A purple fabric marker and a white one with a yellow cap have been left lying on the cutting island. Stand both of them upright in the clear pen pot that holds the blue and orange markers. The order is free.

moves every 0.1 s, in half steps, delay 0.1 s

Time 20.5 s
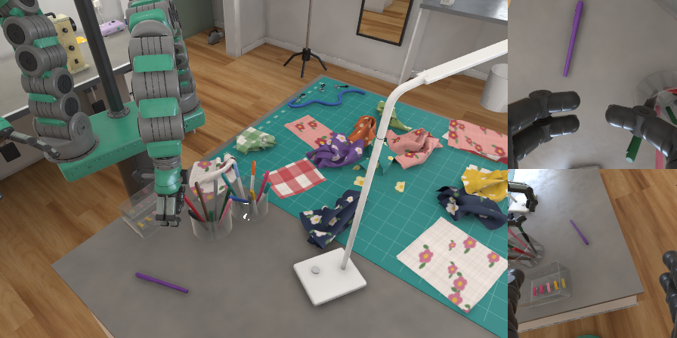C542 R367637400562566457427527436126t500425646i512574647m488574647e308558481 L448667389502598479513521597021t500520629i512482630m488482631e438577465

L411574449516520476500
L421588454515518481500
L431596458512514483500
L450596470507510487500
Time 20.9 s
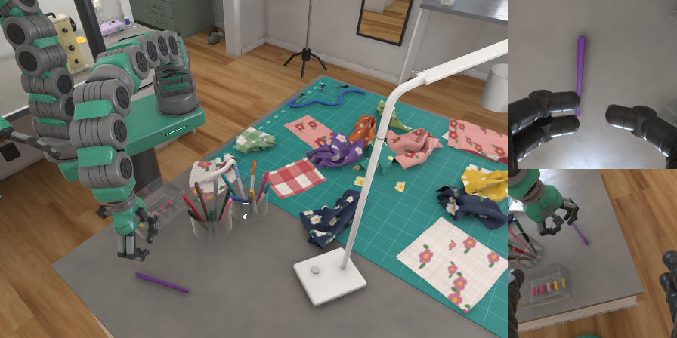C542 R367637400562566457427527436126t500425646i512574647m488574647e308558481 L430684379517598490529504596021t500520629i512482630m488482631e421596448

L469586482503506494500
L486566491501504499500
L494542497
L500522500
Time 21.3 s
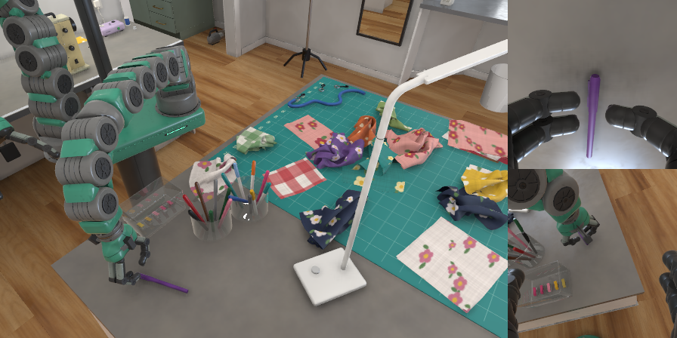C542 R367637400562566457428527436126t500425646i512574647m488574647e308558481 L424700375521597493534499594021t500520629i512482630m488482631e416613440

L501510501
hold
hold
hold
L501502499
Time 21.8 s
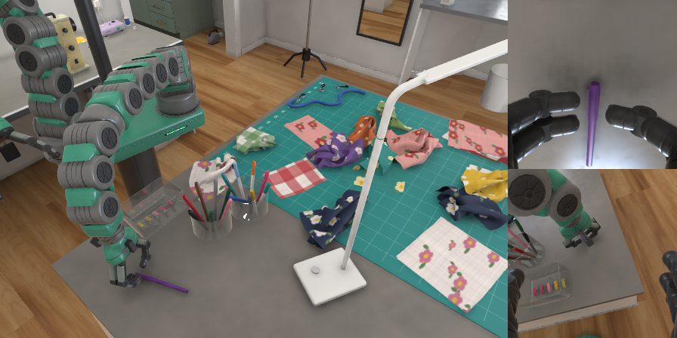C542 R367637400562566457428527436126t500425646i512574647m488574647e308558481 L424702375521597493534500594021t500520629i512482630m488482631e415615440

L501506499
L500510500
L500512500
L500512500
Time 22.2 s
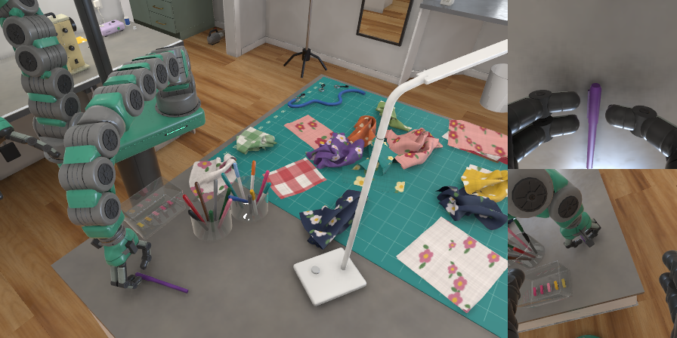C542 R367637400562566457428527436126t500425646i512574647m488574647e308558481 L424704375521597492534500594021t500520629i512482630m488482631e416615440

L501510501
L501510501
L500510500
L500510500
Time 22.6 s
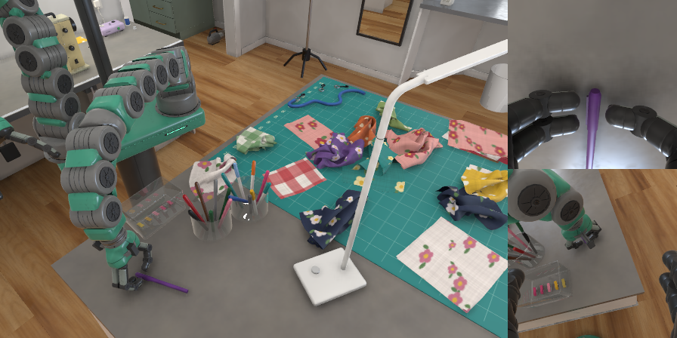C542 R367637400562566457428527436126t500425646i512574647m488574647e308558481 L424706375521597492534500594021t500520629i512482630m488482631e416616440

L500510500
L500508500
hold
Li500499502
L500500500
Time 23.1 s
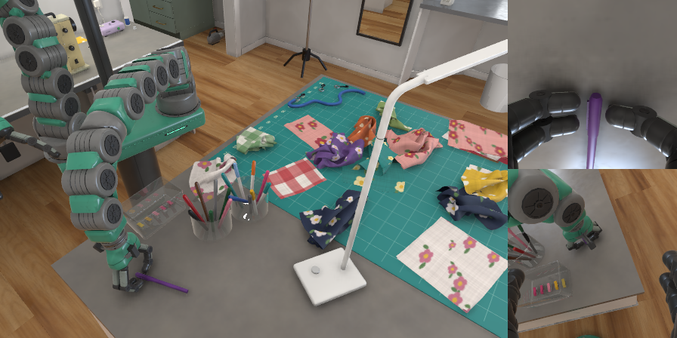C542 R367637400562566457428527436126t500425646i512574647m488574647e308558481 L424707375521598492533500594021t500520629i512482629m488482631e416617439

hold
Li500498502
Li500498502
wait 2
Lt500495500i500504501m500505500
L499502501
Lt500495500m500505500
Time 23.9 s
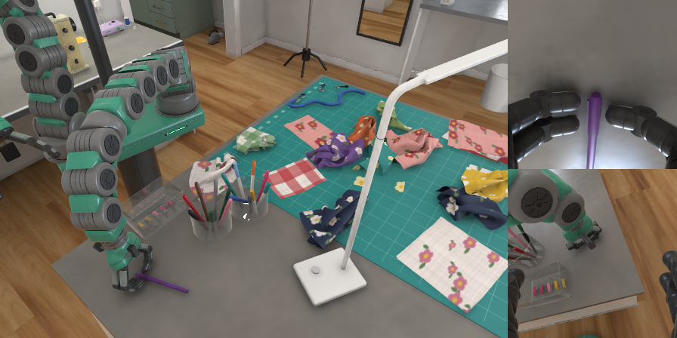C542 R367637400562566457428527436126t500425646i512574647m488574647e308558481 L424707375521598492534500594020t500519629i512483630m488482631e416617439

Lt500496500i500505500m500505500
Li500504500m500505500
Lt500497500i500504501m500505500
Lt500497500i500504501m500505500
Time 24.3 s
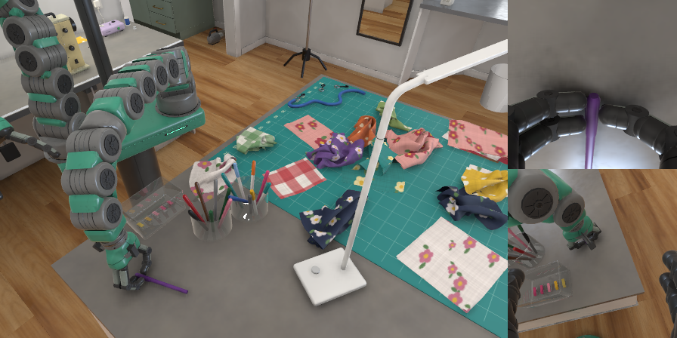C542 R367637400562566457428527436126t500425646i512574647m488574647e308558481 L424707375521598492534500594008t500514630i512488630m488488631e416617439

Lt500501500i500499501m500501500
Lt500498498i500501499m500502498
hold
Lt500496498i500503499m500503499
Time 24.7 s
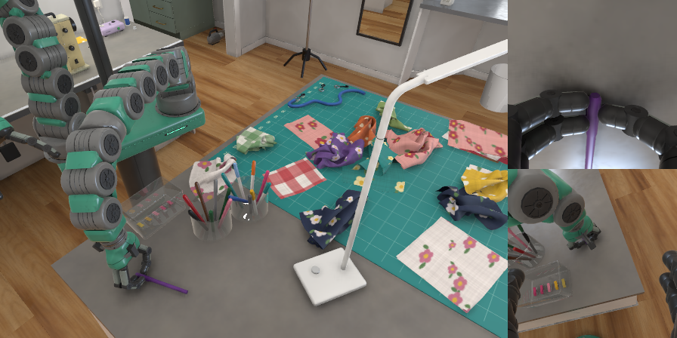C542 R367637400562566457428527436126t500425646i512574647m488574647e308558481 L424707375521598492534500594007t500514630i512489630m488490631e415617439

hold
hold
L501488501m500503499
L503472503499498501500
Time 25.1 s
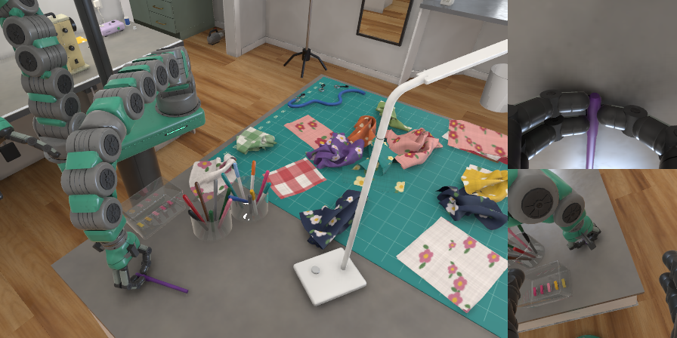C542 R367637400562566457428527436126t500425646i512574647m488574647e308558481 L424707375521598492534500594005t500513629i512490630m488491631e415617439

L508448509490492507500m500504498
L514426515483486514500t500496498i500503499
L519414523481484518500
L522414529481484521500
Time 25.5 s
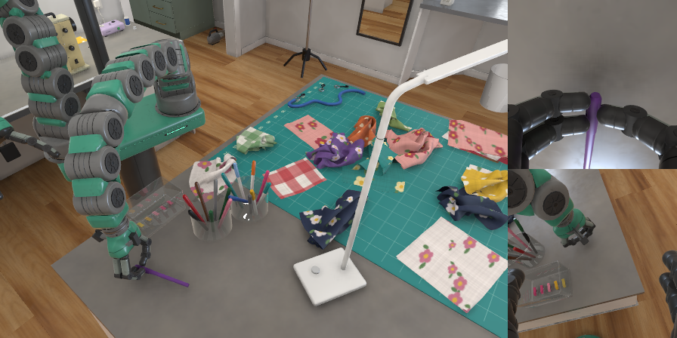C542 R367637400562566457428527436126t500425646i512574647m488574647e308558481 L425697377516598487528508596005t500512629i512490630m488491631e417606445

L526412533481482523500i500502499
L530404538479480525500t500497498
L536398541481480526500m500503498
L538398546482480528500
